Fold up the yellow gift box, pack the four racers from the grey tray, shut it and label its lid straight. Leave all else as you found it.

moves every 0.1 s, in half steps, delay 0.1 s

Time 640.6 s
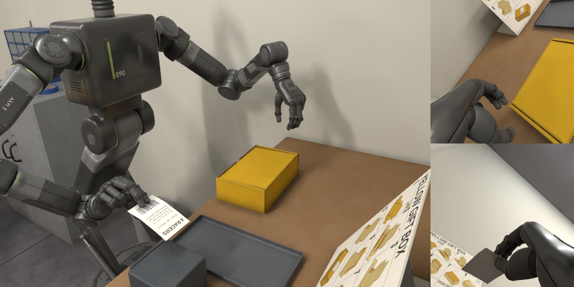C524 R455608415582509443507400495000t515542624i524552625m507552625r490543556l478541551e365575416 L550603513493599511446486583040t515480624i523426625m506426625r490460566l478461560e511590588

R575500596500496500500e566556525
R575500596e569558529
R576500595e572558535
R576500597e575556542
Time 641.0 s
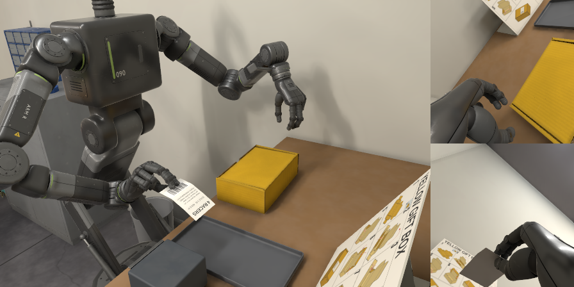C524 R470608433582509444507400495000t515542624i524552625m507552625r490543556l478541551e378586420 L550603513493599511446486583040t515480624i523426625m506426625r490460566l478461560e511590588

R576500597500498500500e578552548
R575502596e577548554
R575502596e579546560
R575502596500498500500e577540563
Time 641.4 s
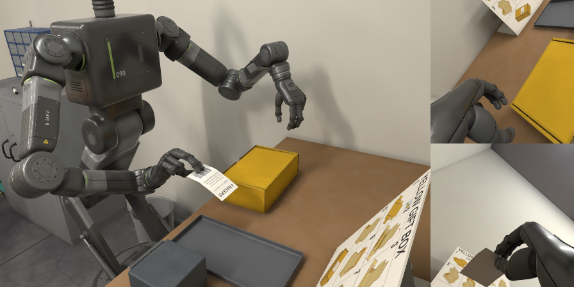C524 R484609451583509445507400495000t515542624i524552625m507552625r490543556l478541551e392596429 L550603513493599511446486583040t515480624i523426625m506426625r490460566l478461560e511590588

R575500596e577536568
R574498594500498500500e577530572
R573500595500498500500e574524578
R573500595e572518584
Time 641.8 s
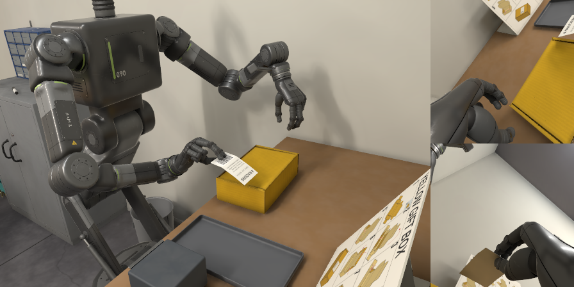C524 R499609469583509445507400495000t515542624i524552625m507552625r490543556l478541551e407603442 L550603514493599511446486583040t515480624i523426625m506426625r490460566l478461560e511590588

R575500596e571514590
R570500589500498500500e564508586
R545500559
R518498526
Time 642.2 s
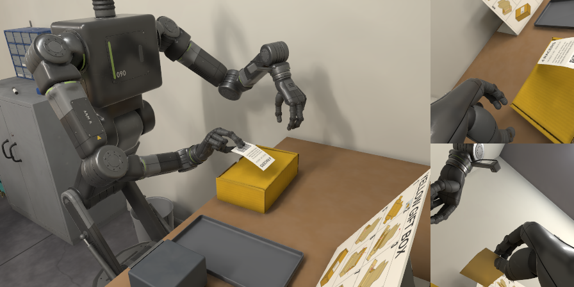C524 R513609487584508446507400496000t515542624i524552625m507552625r490543556l478541551e421606458 L550603514493599511446486583040t515480624i523426625m506426625r490460566l478461560e511590588

R499498502
hold
hold
hold
